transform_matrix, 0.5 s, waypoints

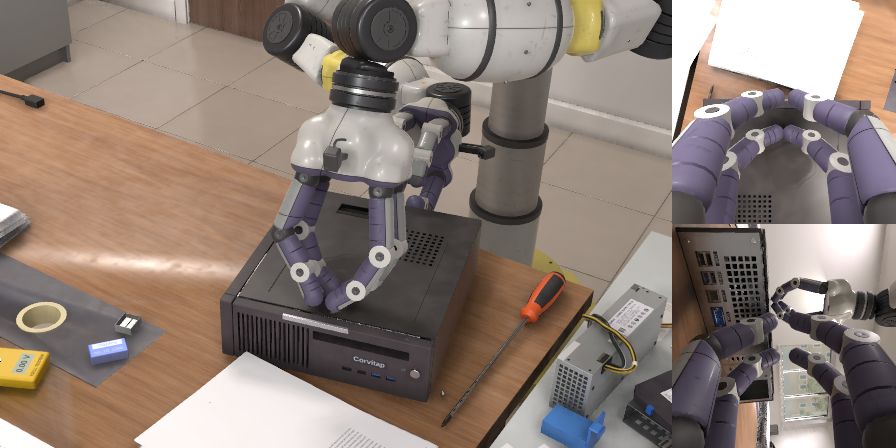R 780 193 115, 94 32 10, -9 -3 100, 15, tips 29 -21 235, 29 20 234, -29 20 234, -29 -19 234. L 1068 288 129, 38 13 -92, 32 -95 0, 4, tips 29 17 233, 29 -12 233, -29 -12 231, -29 11 231. Camera 1924 924 930, -67 -50 -55, -61 79 2
right matrix: -0.321 -0.091 0.943 0.780 0.947 -0.028 0.320 0.193 -0.002 0.995 0.095 0.115; gripper: 0.015; thumb: 0.029 -0.021 0.235; index: 0.029 0.020 0.234; middle: -0.029 0.020 0.234; ring: -0.029 -0.019 0.234
left matrix: 0.868 0.322 0.377 1.068 0.294 -0.947 0.131 0.288 0.399 -0.003 -0.917 0.129; gripper: 0.004; thumb: 0.029 0.017 0.233; index: 0.029 -0.012 0.233; middle: -0.029 -0.012 0.231; ring: -0.029 0.011 0.231

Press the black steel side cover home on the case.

right matrix: -0.319 -0.109 0.941 0.777 0.948 -0.034 0.318 0.191 -0.003 0.993 0.114 0.111; gripper: 0.010; thumb: 0.029 -0.016 0.233; index: 0.029 0.019 0.234; middle: -0.029 0.020 0.235; ring: -0.029 -0.020 0.234
left matrix: 0.867 0.322 0.380 1.068 0.293 -0.947 0.133 0.289 0.403 -0.003 -0.915 0.125; gripper: 0.000; thumb: 0.029 -0.001 0.225; index: 0.029 0.013 0.221; middle: -0.029 0.009 0.222; ring: -0.029 -0.010 0.221
